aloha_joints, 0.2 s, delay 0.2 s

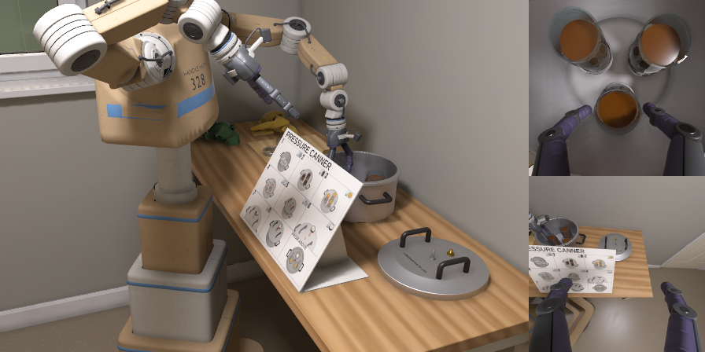R joints 18 108 24 141 -64 19 -142, 345 -340 466, 62 26 -74, 47 -88 8, 126, tips 0 -74 146, 0 74 147. L joints 86 20 -118 73 -52 0 -156, 480 206 92, 15 -9 -98, -52 -85 -1, 75, tips 0 46 146, 0 -45 147. Torso joints 646. Base. Camera 478 -1450 801, -13 91 -40, 99 15 1
[1.507, 0.348, -2.056, 1.280, -0.904, 0.000, -2.714, 0.59, 0.000, 0.046, 0.146, 0.000, -0.045, 0.147, 0.320, 1.885, 0.421, 2.454, -1.120, 0.333, -2.484, 1.00, 0.000, -0.074, 0.146, 0.000, 0.074, 0.147, 0.646, 0.000, 0.000, 0.000]

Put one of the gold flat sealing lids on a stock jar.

[1.558, 0.371, -2.038, 1.340, -0.946, 0.006, -2.687, 0.59, 0.000, 0.046, 0.146, 0.000, -0.045, 0.147, 0.321, 1.885, 0.421, 2.454, -1.121, 0.334, -2.483, 1.00, 0.000, -0.074, 0.146, 0.000, 0.074, 0.147, 0.646, 0.000, 0.000, 0.000]
